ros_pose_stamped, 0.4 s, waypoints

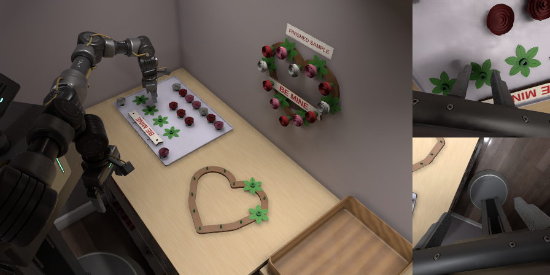R 316 21 419, 0 0 -100, 0 -100 0, 110. L 144 791 75, 5 1 -100, 28 -96 0, 35. Base. Camera 700 -454 1190, -16 67 -72, 98 22 -2
right_pose: {position: {x: 0.3162, y: 0.0214, z: 0.4185}, orientation: {x: -1.000, y: 0.000, z: 0.000, w: 0.000}}
right_gripper: {position: 0.1100}
left_pose: {position: {x: 0.1442, y: 0.7906, z: 0.0746}, orientation: {x: -0.989, y: -0.144, z: -0.024, w: 0.001}}
left_gripper: {position: 0.0347}
base: {forward: 0.0000, left: 0.0000, turn_left: 0.000}

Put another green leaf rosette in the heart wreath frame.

right_pose: {position: {x: 0.3163, y: 0.0212, z: 0.4183}, orientation: {x: -1.000, y: 0.000, z: 0.000, w: 0.000}}
left_pose: {position: {x: 0.0404, y: 0.8358, z: 0.0593}, orientation: {x: -0.990, y: -0.142, z: 0.000, w: -0.001}}
